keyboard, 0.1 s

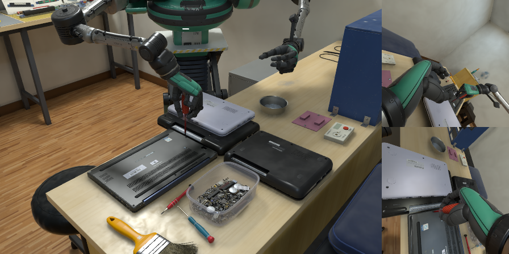R -26 484 886, -11 99 -9, 98 12 13, 9, tips 15 33 124, 23 58 125, 6 56 125, -10 43 56, -22 42 51. L 239 377 1041, -89 2 -46, -46 3 89, 42, tips 15 -18 124, 23 -75 126, 6 -75 125, -10 -40 66, -21 -39 60. Base. Camera 584, -1 51 86, 100 2 0

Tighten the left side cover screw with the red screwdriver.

R> f1 q12 x9
